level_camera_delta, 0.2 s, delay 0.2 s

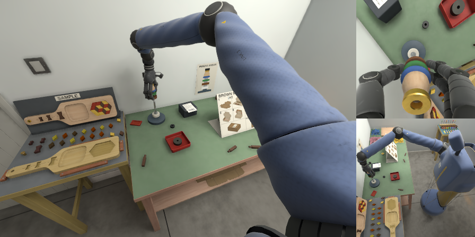R -177 471 835, 0 100 -1, -25 -1 -97, 48, tips 0 -37 176, 15 33 178, -15 34 178. Base. Head -17 39. Camera 700, 0 63 77, 100 0 0

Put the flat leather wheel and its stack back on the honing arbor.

R503510511501497499485t500515496i500488497m500488497 B500500500 E500500
